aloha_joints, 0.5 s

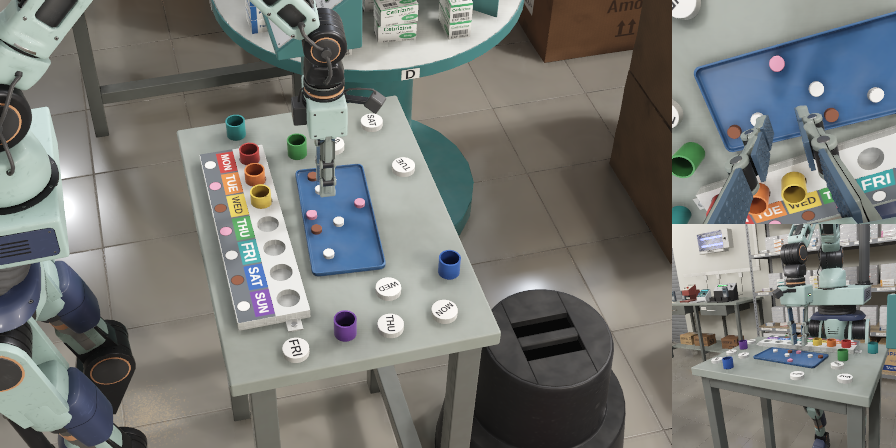R joints -14 40 -14 103 13 39 -2, 521 25 69, -1 -1 -100, -9 -100 1, 28. Torso joints 421. Camera 226 -1313 1329, 16 69 -71, 97 -24 -1
[-0.246, 0.696, -0.245, 1.802, 0.234, 0.684, -0.034, 0.20, 0.421]

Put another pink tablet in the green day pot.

[-0.182, 0.843, -0.225, 1.583, 0.242, 0.752, -0.056, 0.20, 0.422]
